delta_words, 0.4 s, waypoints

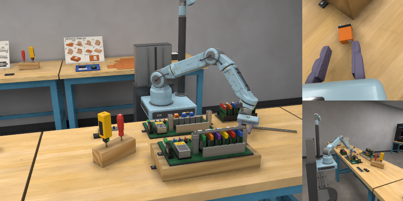R 437 644 1361, -41 49 -77, -88 0 47, 40. Base. Camera 686, -1 33 94, 100 2 0

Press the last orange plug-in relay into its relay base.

R left 16 down 30 near 31
